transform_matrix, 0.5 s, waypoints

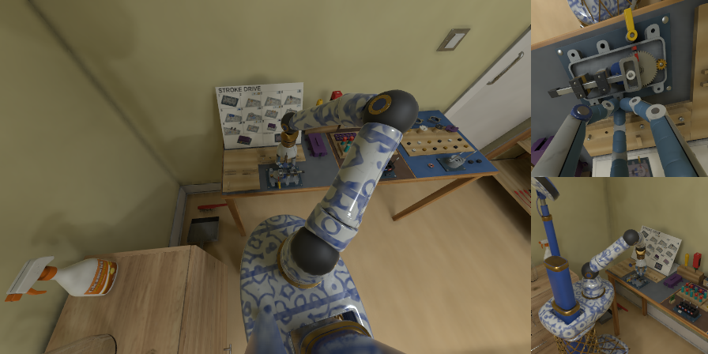R 480 -85 40, -1 0 -100, 81 59 -1, 2, tips 0 -8 147, 8 4 147, -8 5 147. Base. Head -14 57. Camera 7 134 728, 52 -13 -84, -25 -97 0
matrix: -0.591 0.806 -0.007 0.480 0.807 0.591 -0.003 -0.085 0.002 -0.007 -1.000 0.040; gripper: 0.002; thumb: 0.000 -0.008 0.147; index: 0.008 0.004 0.147; middle: -0.008 0.005 0.147
base: 0.000 0.000 0.000
head: -0.251 1.001

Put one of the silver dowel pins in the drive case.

matrix: -0.591 0.807 -0.006 0.478 0.807 0.591 -0.003 -0.085 0.001 -0.007 -1.000 0.035; gripper: 0.000; thumb: 0.000 -0.008 0.146; index: 0.007 0.004 0.145; middle: -0.008 0.003 0.146
head: -0.253 1.000
